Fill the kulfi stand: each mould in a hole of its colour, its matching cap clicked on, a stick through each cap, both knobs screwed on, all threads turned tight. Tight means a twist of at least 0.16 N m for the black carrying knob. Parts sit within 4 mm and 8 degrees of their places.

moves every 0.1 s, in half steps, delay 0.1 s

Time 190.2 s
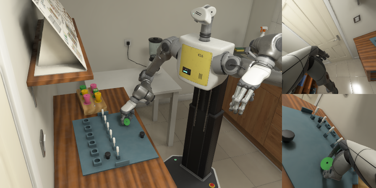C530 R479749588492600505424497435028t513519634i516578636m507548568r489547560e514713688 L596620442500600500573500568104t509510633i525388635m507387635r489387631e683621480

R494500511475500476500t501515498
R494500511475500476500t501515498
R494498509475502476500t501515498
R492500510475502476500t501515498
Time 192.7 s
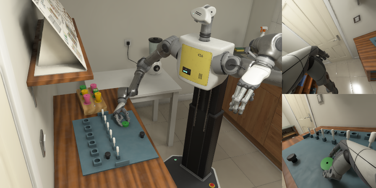C530 R477755591546572448424502435028t513519634i516578636m507548568r489547560e511696710 L596620442500600500573500568104t509510633i525388635m507387635r489387631e683621480

Rt501507499i501493499
Rt500501500i500500501
R502504502500500500500t500499500i500501500
R502504502
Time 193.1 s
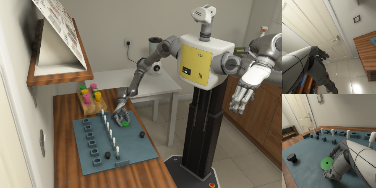C530 R477755590546572448424503435029t513519634i516580636m507548568r489547560e510696709 L596620442500600500573500568104t509510633i525388635m507387635r489387631e683621480

Rt500498500i500500499
Ri500500499
Rt499495500i500502500
Ri500502500
Rt499492500i500505500m500500501r500499501
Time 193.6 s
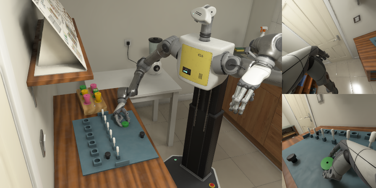C530 R477755590546572448424503435031t513518634i516582635m507548568r489547560e510696709 L596620442500600500573500568104t509510633i525388635m507387635r489387631e683621480

Rt498488500i500507500m500499506r500498505
Rt498486500i500507500m500498508r500499505
Rt498485500i500504500m500498508r500499506
Rt498485500m500500506r500499506
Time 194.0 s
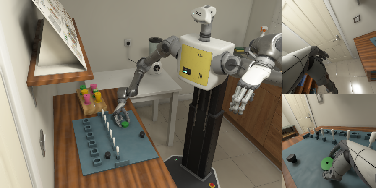C530 R476755590546572448424503436037t513515634i516590636m507547575r489546565e510696709 L596620442500600500573500568104t509510633i525388635m507387635r489387631e683621480

Rt498486499m500501504
Rt498487499r500499504
Rt498488499r500499502
R503498505m500500501
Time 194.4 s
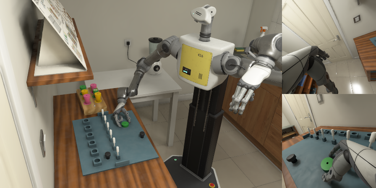C530 R476754590546572448424503436043t512510634i516590636m507547579r489544570e510696709 L596620442500600500573500568104t509510633i525388635m507387635r489387631e683621480

R503486505
R503474503499498504500t499496500
R502472500503498507500t501507501
R502478498507494514500t502511501
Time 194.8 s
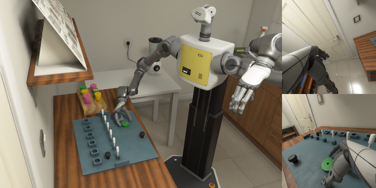C530 R477752591546572448424502435053t510500633i516590636m507547580r489544571e510695710 L596620442500600500573500568104t509510633i525388635m507387635r489387631e683621480

R502488498510490521500t502510500
R504492499513488525500
R506494499517486526500
R507494497518484529500
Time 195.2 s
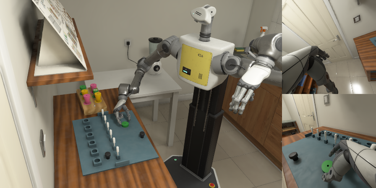C530 R477749590537583459429496430041t512511634i516590636m507547580r489544571e511696709 L596620442500600500573500568104t509510633i525388635m507387635r489387631e683621480

R505494497518484529500
R505494497519484527500
R504494499519484525500
R504494499519484525500
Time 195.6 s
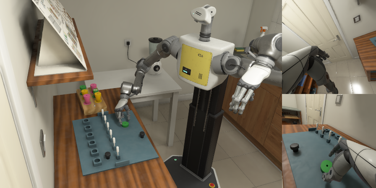C530 R477749590524593473438493422041t512511634i516590636m507547580r489544571e509697707 L596620442500600500573500568104t509510633i525388635m507387635r489387631e683621480

R505494497521482525500
R507496497522482523500
R504496499520484521500
R504496499517488516500
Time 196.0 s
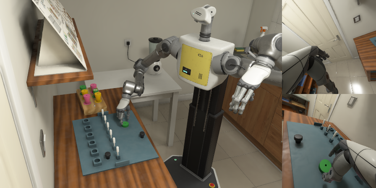C530 R478748590509599490450496414041t512511634i516590636m507547580r489544571e504697703 L596620442500600500573500568104t509510633i525388635m507387635r489387631e683621480

R504496499512492511500
R502498500
R502498502502498500500
hold
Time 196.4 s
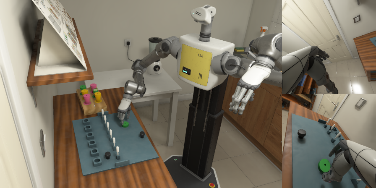C530 R478748590500600500455500411041t512511634i516590636m507547580r489544571e501697700 L596620442500600500573500568104t509510633i525388635m507387635r489387631e683621480

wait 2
Ri500501500m500500501
Rt499495501i502507501m499501512
R500500502t498487501i505514501m498515537
Rt497482500i507515500m499539550
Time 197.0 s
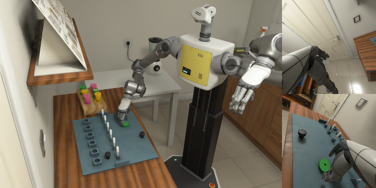C530 R478748590500600500456500410043t512510634i517592636m506547583r489544571e500696700 L596620442500600500573500568104t509510633i525388635m507387635r489387631e683621480

Rt498484498i507514498m501561539
Rm502545517
Rm502527502
Rm501511500
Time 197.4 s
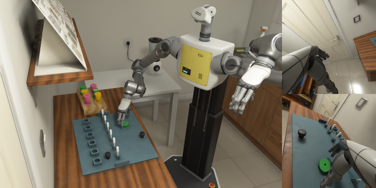C530 R478748590500600500456500410099t509491633i525611635m506602635r489544571e500696700 L596620442500600500573500568104t509510633i525388635m507387635r489387631e683621480

hold
hold
hold
R500512500t501507501i500494501m500496500
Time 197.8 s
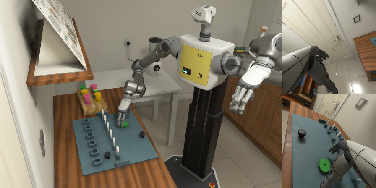C530 R478748590500600500456500410104t509490633i525612635m507612635r489544571e500696700 L596620442500600500573500568104t509510633i525388635m507387635r489387631e683621480

R498524500t502511501i500491501m500493500
R498530502t502513501i500488500m500490500
R498528502t502511500i500489500m500489500
R500516502t502510500i501490500m500489500
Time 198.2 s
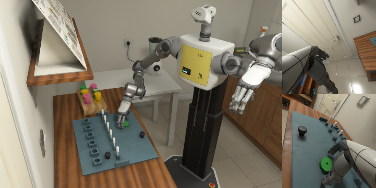C530 R477753590501600500456501410084t511502634i525600635m507604635r489543571e501698699 L596620442500600500573500568104t509510633i525388635m507387635r489387631e683621480

R502504502t502510500i501490500m500489500
Rt502511500i500489500m500489500
Rt502511500i500489500m500489500
Rt502510500i500489500m500489500
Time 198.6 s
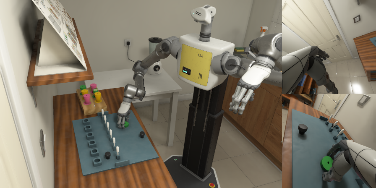C530 R477754590501600500456500410057t513515634i526587636m507590635r489543571e502699699 L596620442500600500573500568104t509510633i525388635m507387635r489387631e683621480

Rt501509501i500495500m500489500
Rt500498500m500495500
Rt500499500i500498500m500499500
Rt501515497i499491499m499493498r500500499
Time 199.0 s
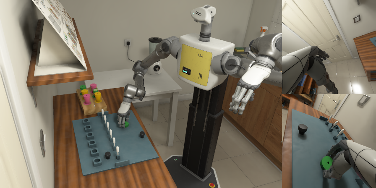C530 R477754590500600500456500410046t513519634i526581636m507581636r489543571e502699699 L596620442500600500573500568104t509510633i525388635m507387635r489387631e683621480

Rt503532491i498484496m499486495r500500497
Rt505542485i498479494m499481493
Rt504540486r500500497
Rt504539486i497477494m500480493r500500497
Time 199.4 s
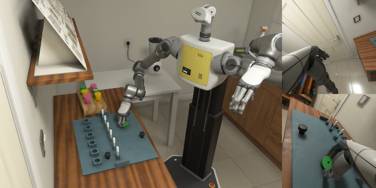C530 R477754590500600500456500410040t514523634i527579635m506579635r489544568e502699699 L596620442500600500573500568104t509510633i525388635m507387635r489387631e683621480

Rt503537488i497478495m500481494r500500497
Rt503533490i497480495m500483495r500500497
Rt502529492i497483496m500485496r500501497
Rt502525494i497485497m500488497r500501497
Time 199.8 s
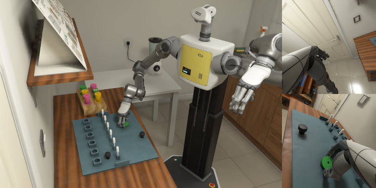C530 R477754590501600500456500410041t514522634i526579636m507579635r489544564e502699699 L596620442500600500573500568104t509510633i525388635m507387635r489387631e683621480

Rt501521495i498487497m500490497r500501497
Rt501519496i499488498m500491497
R500496502t501518497i499489498r500501498
R500486502t501520495
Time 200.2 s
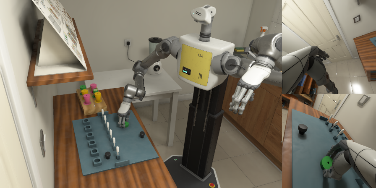C530 R477754590501600500456500410042t514521634i526579636m507579635r489545561e502699699 L596620442500600500573500568104t509510633i525388635m507387635r489387631e683621480

R496472507500502502500t502525494i498487497m500490497r500502499
R482456527500510502500t502526494
R465448550500520500500t502528493i498485497m500488497e490460537
R453446565500526498500t502529492m500488496
